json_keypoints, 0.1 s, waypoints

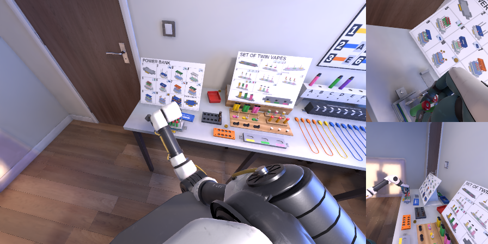R 564 -249 67, 10 -7 -99, 97 -23 11, 3, tips 16 33 124, 17 59 126, 7 45 63, -10 43 56, -22 42 51. Base. Head -32 47. Camera 76 -45 646, 55 -36 -75, -53 -85 2
{"arm": {"points": [551.7, -240.3, 185.8, 552.2, -245.9, 65.4, 574.9, -251.2, 68.0], "thumb": [16.0, 33.2, 124.2], "index": [16.6, 58.6, 126.1], "middle": [6.5, 44.7, 62.5], "ring": [-10.0, 43.0, 55.9], "little": [-21.8, 41.9, 50.5]}, "base": [0.0, 0.0, 0.000], "head": [-0.560, 0.820]}

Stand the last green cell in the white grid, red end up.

{"arm": {"points": [551.6, -240.6, 179.9, 553.4, -246.2, 59.6, 572.9, -250.8, 61.8], "thumb": [17.8, 44.6, 120.7], "index": [17.8, 47.0, 122.3], "middle": [6.4, 45.0, 63.4], "ring": [-10.1, 43.2, 55.8], "little": [-21.5, 41.9, 50.5]}, "base": [0.2, 0.1, 0.000], "head": [-0.544, 0.826]}
